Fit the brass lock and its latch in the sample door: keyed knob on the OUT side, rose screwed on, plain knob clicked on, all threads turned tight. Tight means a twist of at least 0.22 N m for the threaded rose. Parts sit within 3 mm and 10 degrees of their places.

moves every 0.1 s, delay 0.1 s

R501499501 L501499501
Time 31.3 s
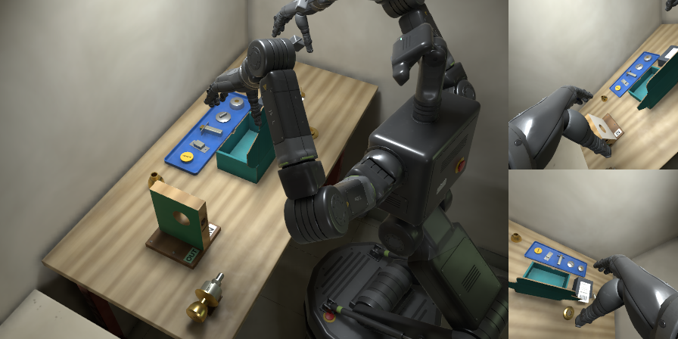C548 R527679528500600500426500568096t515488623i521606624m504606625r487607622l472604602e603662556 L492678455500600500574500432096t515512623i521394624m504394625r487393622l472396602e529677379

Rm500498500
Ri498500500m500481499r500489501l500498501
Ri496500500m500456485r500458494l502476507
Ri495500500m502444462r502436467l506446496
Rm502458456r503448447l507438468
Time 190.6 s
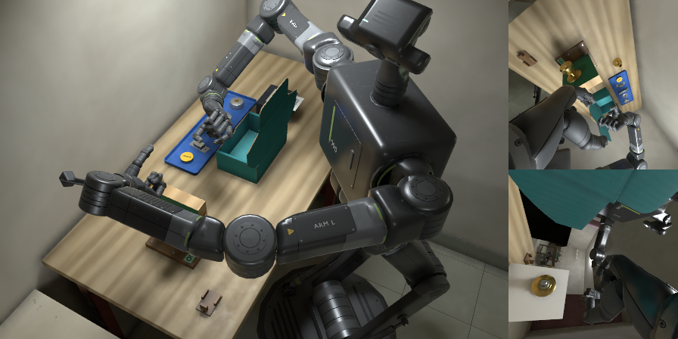C548 R470729489449519416575462446029t515516607i516578607m506543574r490541566l478539560e530682580 L442704448538505593498400506070t515496624i524411625m506411625r490459566l478461560e497682379

B471446452
B474449455
B477456460
B481464467
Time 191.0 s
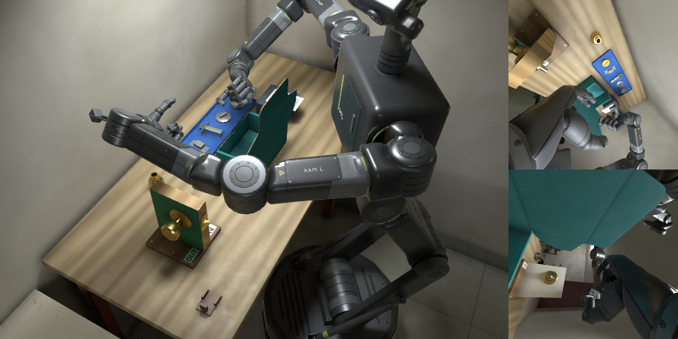C548 R484729526438519424567462436029t515516607i516578607m506543574r490541566l478539560e554682607 L451704489550505587499400506070t515496624i524411625m506411625r490459566l478461560e496682412

R500498496 B486473476
B492483486
hold
hold
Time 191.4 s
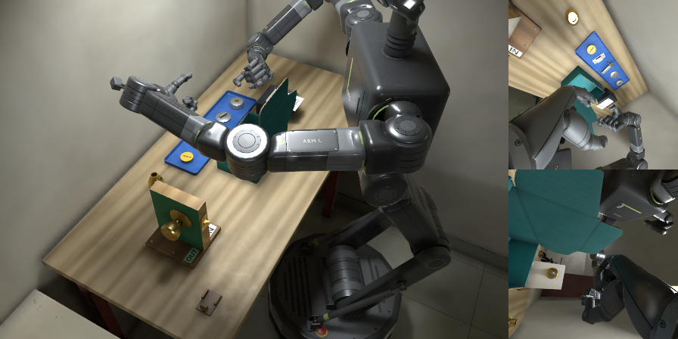C548 R493728542434518428563462432029t515516607i516578607m506543574r490541566l478539560e564682616 L458704507555505583500400506070t515496624i524411625m506411625r490459566l478461560e497682423

hold
hold
hold
hold
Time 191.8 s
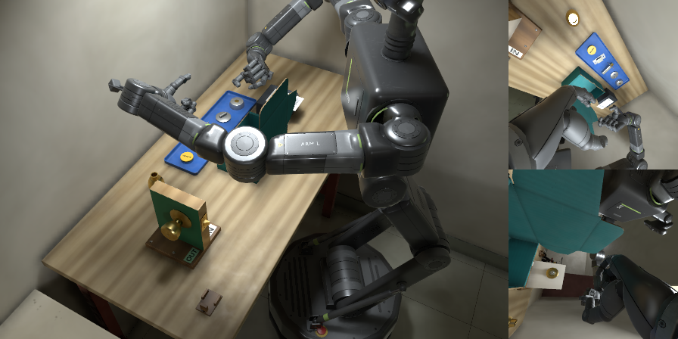C548 R491728540434519427563462433029t515516607i516578607m506543574r490541566l478539560e564682616 L456704505555504584499400506070t515496624i524411625m506411625r490459566l478461560e497682423

hold
hold
hold
L499501497499500503500t500495500i500506500m500505500
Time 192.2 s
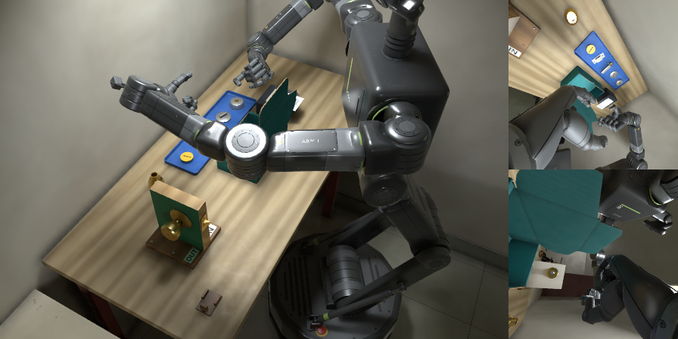C548 R492729541434519427563462432029t515516607i516578607m506543574r490541566l478539560e564682616 L457704507555505584500400506070t515496624i524411625m506411625r490459566l478461560e497682424

R501499500 L497504498498501506500
L494509497496501511500t500495500i500506500m500505500
L491513495495502516500t500495500i500503500m500505500
L487516492493503522500t501485499i499508500m500507499r500500499l501499499
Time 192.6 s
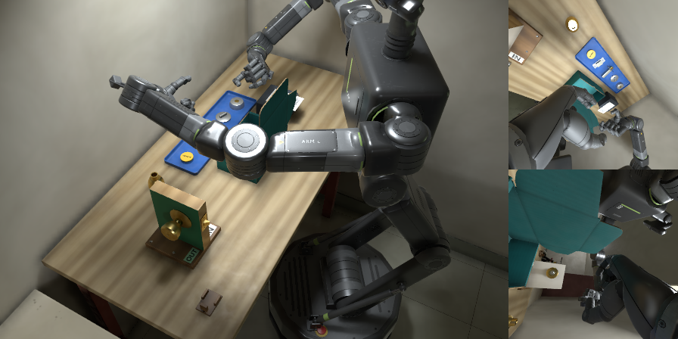C548 R492729541434519427563462433029t515516607i516578607m506543574r490541566l478539560e564682616 L455707506555513583509401509060t515491624i524417625m506416625r490459566l478461560e497681423

L485519491491505527500t500499500i500501500m500502500l501500500
L484520492490506529500t500489499i500506500m500506499l501500499
L485522493490508529500t499505500i501497500m500498500l500500501
L484523493490509528500m500498500e499494496
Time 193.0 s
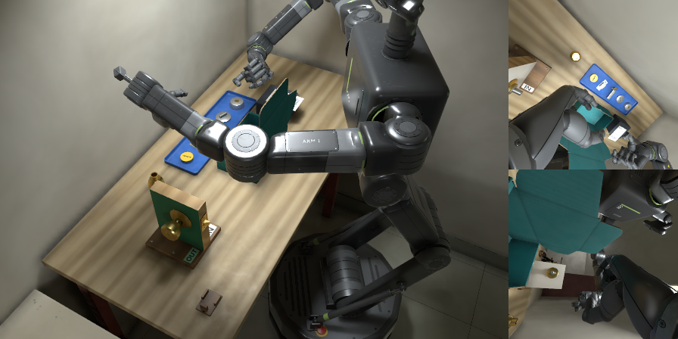C548 R492729541434519427563462432029t515516607i516578607m506543574r490541566l478539560e564682616 L448716503551541576544412518045t515482624i524422625m506422624r490459566l479461559e497679420

L484524492489511527500i500496500m500497501
L484524492488512526500
L485524493488513525500
L485525493488514524500r500500501
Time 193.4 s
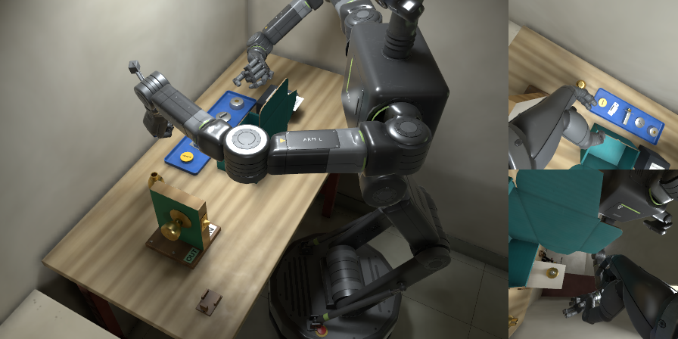C548 R492729541434519427563462432029t515516607i516578607m506543574r490541566l478539560e564682616 L441727499541568560575437520053t515487624i524419625m506419625r490459566l479461560e497678419

L485527493487515524500
L485528494486516523500
L485529494485516521500
L485530494485517520500e500505511
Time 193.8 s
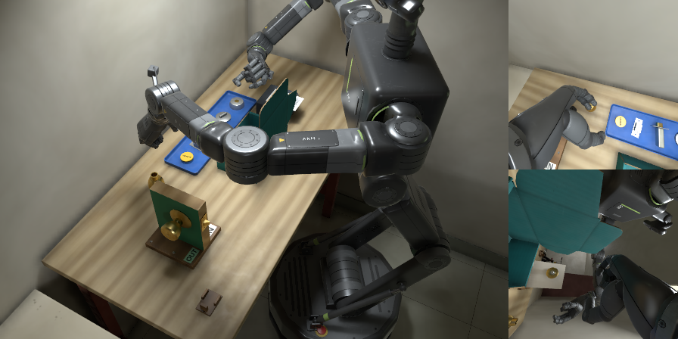C548 R492729541434519427563462432029t515516607i516578607m506543574r490541566l478539560e564682616 L434739497527588538594467510054t515487624i524419625m506419625r490459566l479461560e497680421

L485532494484518519500e500506514
L486533495484518517500
L488535495484517515500
L490533495487514512500
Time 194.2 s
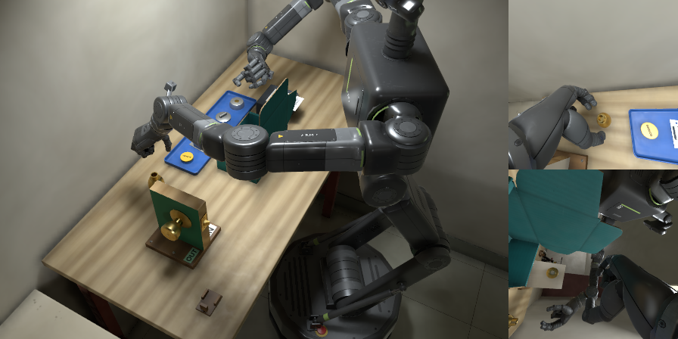C548 R492729541434519427563462432029t515516607i516578607m506543574r490541566l478539560e564682616 L427753494510599514599491491054t515487624i524419625m506419625r490459566l479461560e497684426

L492530495490510509500e503523513
L494522496494506505500e504522509
L497515497497503503500e503518506
L499507498
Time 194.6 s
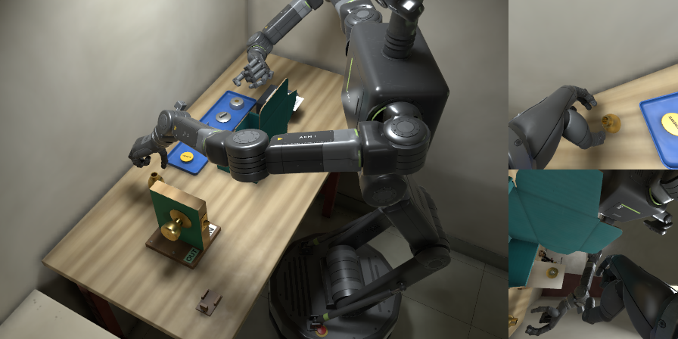C548 R492729541434519427563462432029t515516607i516578607m506543574r490541566l478539560e564682616 L424764492501600500598499478054t515487624i524419625m506419625r490459566l479461560e498692430

L501502499
hold
hold
L501503500t500494500i500505500m500505500
L501507501e503510505
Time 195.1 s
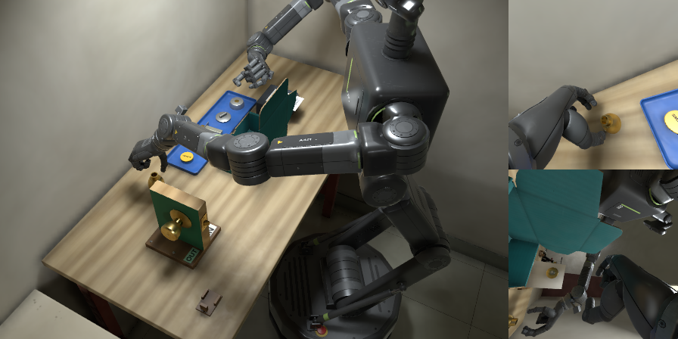C548 R492729541434519427563462432029t515516607i516578607m506543574r490541566l478539560e564682616 L423765492500600500598500478054t515487624i524419625m506419625r490459566l479461560e498693430

L502514501i500505500m500505500e504517507
L502518501t500496500i500505500m500505500e506521508
L501518500t500497500i500505500m500505500e506519508
L501515500t500497500i500504500m500505500e505515508
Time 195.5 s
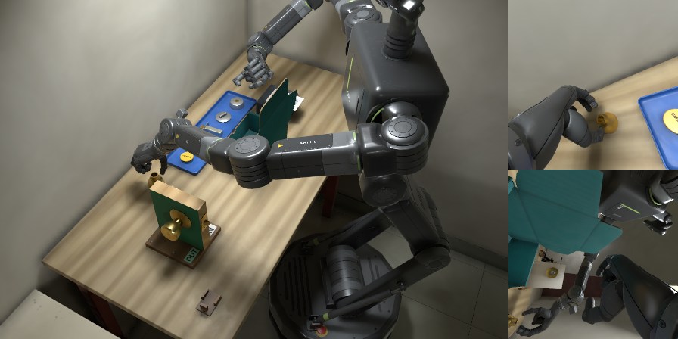C548 R492729541434519427563462432029t515516607i516578607m506543574r490541566l478539560e564682616 L423771493500600500598500478040t515481624i524426625m506426625r490459566l479461560e500700432

L501510499t500497500i500504500m500505500e504511506
L501506499t500497500i500504500m500505500e503508504
L501502499t500497500i500504500m500505500
Lt500496500i500504500m500505500
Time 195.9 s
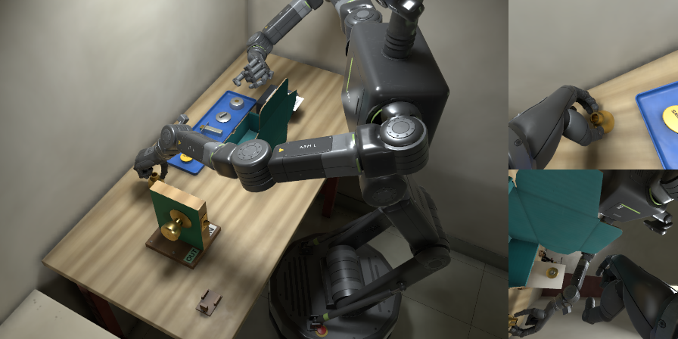C548 R492729541434519427563462432029t515516607i516578607m506543574r490541566l478539560e564682616 L423775493500600500598500478031t515478624i524431625m506432625r490459566l479461560e502704434

Li500504500m500505500
Lt500496500i500504500m500505500
Lt500496500i500504500m500505500
Lt500501500i500504500m501500500
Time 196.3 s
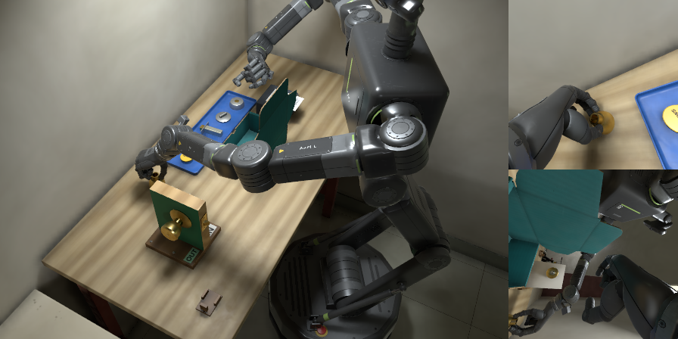C548 R492729541434519427563462432029t515516607i516578607m506543574r490541566l478539560e564682616 L423775493500600500598500478023t515474624i524436625m506437626r490459566l479461560e501704434

Li500504500m500500499
Li500504500
Li500505500
L501498499i500505500
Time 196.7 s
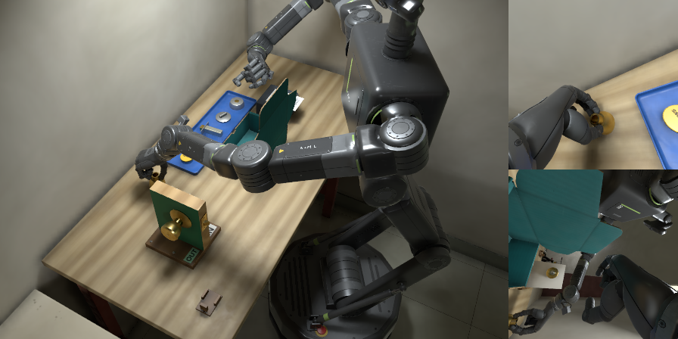C548 R492729541434519427563462432029t515516607i516578607m506543574r490541566l478539560e564682616 L423775493500600500598500478022t515475624i524440625m506438625r490459566l479461560e502704434

L501496499i500505500
L501492499t501492499i499502499m500502499r500500499l500500499
L501485499t501486497i499503498m500505498r500500497l501500497
L501478499
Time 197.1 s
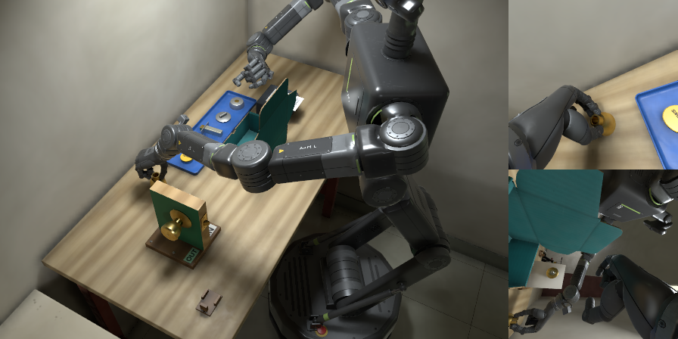C548 R492729541434519427563462432029t515516607i516578607m506543574r490541566l478539560e564682616 L423774493500600500598500478019t515475624i524442626m506438624r490459566l478461560e501702432

L501472499i499507498m500504499r500500497
L501469499t501488497i498510497m500505498r500500497l501500497
L501474499t502486497m500507498
L501480499t502483495i498511495m500507497r500500497
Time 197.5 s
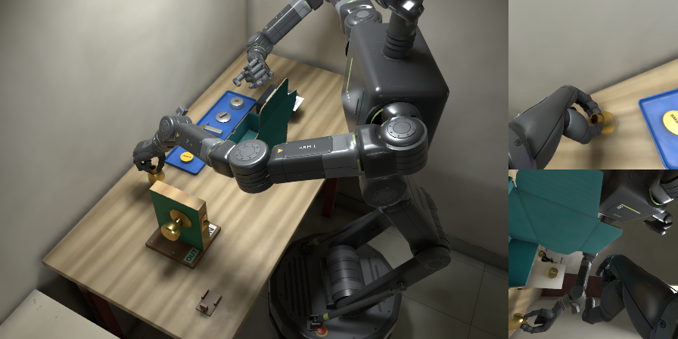C548 R492729541434519427563462433029t515516607i516578607m506543574r490541566l478539560e564682616 L423764493500600500598500478016t514472624i524442626m506440624r490460562l479461556e499697429

L501490499t503480494i498512495m499508497r500500497l500500498
L501495499t503478493i497512495m499509496l500500498
Lt503477492i497513495r500499497l500500498
Ll500499498
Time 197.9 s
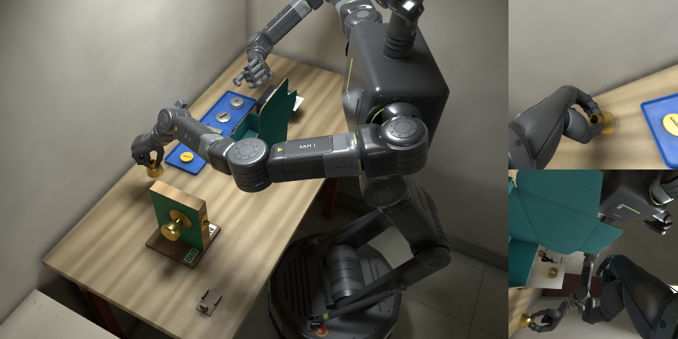C548 R492729541434519427563462432029t515516607i516578607m506543574r490541566l478539560e564682616 L423760493500600500598500478015t515472624i524442625m506441624r490460559l479461553e499696428

hold
Rt501499501i500501502
Rt502495508i500506510m499501511 Lt503478493r500499499l500499499
Rt502487515i502517517m498512533
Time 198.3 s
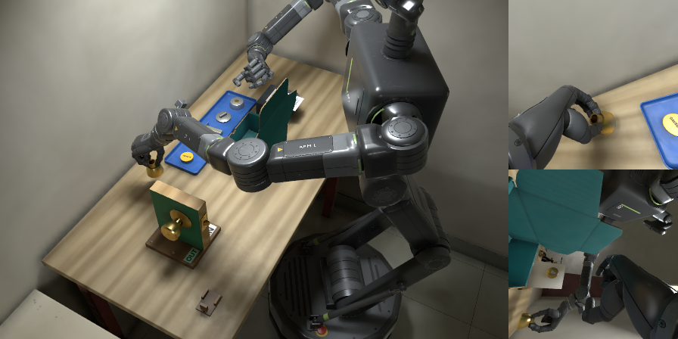C548 R492729541434519427563462432030t516516607i516579609m506543575r490541566l478539560e564682616 L424760493500600500598500478015t515471624i525442625m506441624r490459557l479460552e499696428

Rt500478515i504523514m499541547
Rt499477508i507518506m501556537 Lr499499499l500499500
Rt500484502i506508501m502548519
Rt499493499i504502499m502529503
